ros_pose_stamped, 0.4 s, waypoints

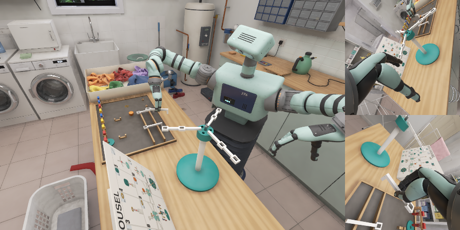R 484 -240 191, 8 1 -100, 66 75 6, 3, tips 14 29 104, 17 45 105, 4 44 105. L 502 294 309, 1 1 -100, -47 88 0, 81, tips 13 10 103, 18 -89 104, 3 -90 105. Base. Camera 935 231 647, -61 -51 -60, -66 75 2
right_pose: {position: {x: 0.4844, y: -0.2401, z: 0.1905}, orientation: {x: 0.356, y: 0.934, z: 0.020, w: 0.033}}
right_gripper: {position: 0.0025}
right_thumb: {thumb_x: 0.0136, thumb_y: 0.0294, thumb_z: 0.1040}
right_index: {index_x: 0.0170, index_y: 0.0454, index_z: 0.1045}
right_middle: {middle_x: 0.0044, middle_y: 0.0436, middle_z: 0.1055}
left_pose: {position: {x: 0.5024, y: 0.2936, z: 0.3088}, orientation: {x: -0.243, y: 0.970, z: 0.003, w: 0.006}}
left_gripper: {position: 0.0806}
left_thumb: {thumb_x: 0.0127, thumb_y: 0.0104, thumb_z: 0.1033}
left_index: {index_x: 0.0178, index_y: -0.0891, index_z: 0.1042}
left_middle: {middle_x: 0.0034, middle_y: -0.0896, middle_z: 0.1052}
base: {forward: 0.0000, left: 0.0000, turn_left: 0.000}

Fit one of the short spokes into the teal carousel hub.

right_pose: {position: {x: 0.4891, y: -0.1928, z: 0.2811}, orientation: {x: 0.602, y: 0.792, z: 0.055, w: 0.090}}
right_gripper: {position: 0.0000}
right_thumb: {thumb_x: 0.0150, thumb_y: 0.0458, thumb_z: 0.0974}
right_index: {index_x: 0.0166, index_y: 0.0353, index_z: 0.1001}
right_middle: {middle_x: 0.0044, middle_y: 0.0356, middle_z: 0.1005}
left_pose: {position: {x: 0.5024, y: 0.2938, z: 0.3088}, orientation: {x: -0.243, y: 0.970, z: 0.003, w: 0.006}}
left_thumb: {thumb_x: 0.0127, thumb_y: 0.0103, thumb_z: 0.1033}
base: {forward: -0.0001, left: 0.0001, turn_left: 0.000}
